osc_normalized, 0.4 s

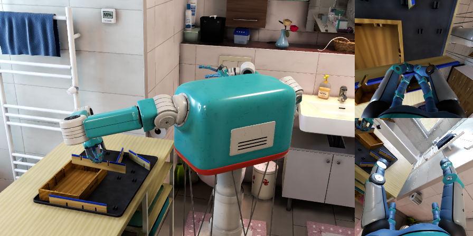R 442 -119 1201, 59 75 -30, 79 -61 1, 126, tips 0 -73 123, 72 0 123, 0 72 123, -72 0 123. L 355 446 931, -20 -19 -96, 11 -98 17, 3, tips 0 7 122, 8 0 122, 0 -10 122, -10 0 122. Base. Camera -1138 797 1754, 83 -41 -38, -43 -90 1

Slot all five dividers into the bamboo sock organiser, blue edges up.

[0.000, 0.000, 0.000, 0.000, 0.000, 0.000, -1.00, 0.000, 0.000, 0.000, 0.000, 0.000, 0.000, 0.000, 0.000, 0.000, 0.000, 0.000, 0.000, 0.015, 0.117, 0.002, 0.018, -0.012, 0.475, 1.00, 0.000, 0.000, 0.000, 0.000, 0.000, 0.000, 0.000, 0.000, 0.000, 0.000, 0.000, 0.000, 0.000, 0.000, 0.000]
